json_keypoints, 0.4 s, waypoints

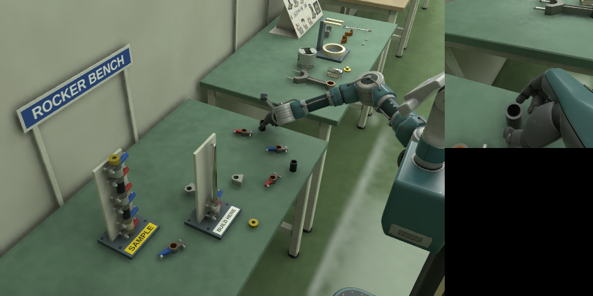R 683 -388 771, 58 1 -82, 1 -100 -1, 25, tips 15 19 124, 15 75 126, 6 43 74, -10 40 66, -21 39 60. Base. Camera 96 978 1825, 39 -67 -63, -87 -50 0
{"arm": {"points": [614.4, -389.1, 869.2, 683.3, -365.3, 771.3, 683.6, -410.0, 770.9], "thumb": [15.1, 19.2, 124.3], "index": [14.9, 74.6, 125.8], "middle": [6.2, 43.2, 74.1], "ring": [-9.6, 40.2, 65.9], "little": [-21.1, 38.7, 59.8]}, "base": [0.0, 0.0, 0.000]}

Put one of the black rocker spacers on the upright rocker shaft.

{"arm": {"points": [614.4, -389.2, 869.4, 683.4, -377.8, 771.3, 683.5, -397.8, 771.2], "thumb": [15.2, 29.0, 124.4], "index": [15.0, 63.5, 125.0], "middle": [6.1, 43.2, 74.1], "ring": [-9.7, 40.2, 65.6], "little": [-20.9, 38.7, 59.8]}}
